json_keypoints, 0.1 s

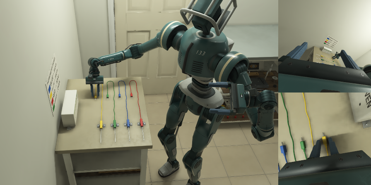R 480 -429 20, 23 37 -90, 85 -53 0, 26. L 354 337 461, 72 -69 -7, -64 -69 34, 110. Base. Camera 1094 806 1144, -48 -61 -63, -80 60 3
{"right": {"points": [452.6, -472.7, 128.6, 460.4, -416.5, 20.4, 499.8, -441.0, 20.4]}, "left": {"points": [268.2, 420.2, 469.0, 312.9, 292.0, 482.5, 395.7, 382.2, 438.8]}, "base": [0.0, 0.0, 0.000]}

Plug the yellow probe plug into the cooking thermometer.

{"right": {"points": [453.7, -470.8, 124.7, 461.7, -415.2, 16.2, 501.3, -439.4, 16.6]}, "left": {"points": [268.0, 420.2, 469.1, 312.8, 292.0, 482.6, 395.6, 382.2, 438.9]}}
